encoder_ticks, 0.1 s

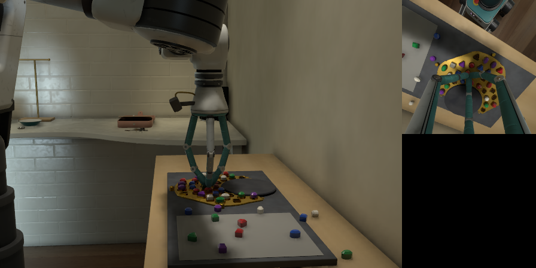R joints 81 8 -97 110 76 -86 6, 431 140 42, 0 0 -100, -12 99 0, 1, tips 0 -7 200, 6 3 200, -5 3 200. Torso joints 336. Base. Camera 468 -741 301, -6 98 -17, 100 6 0
2974,2144,949,3303,2917,1066,2117,1,0,-7,200,6,3,200,-5,3,200,336,0,0,2048

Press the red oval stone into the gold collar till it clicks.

2968,2145,943,3301,2909,1071,2115,0,0,-3,200,2,2,200,-1,1,198,336,0,0,2048
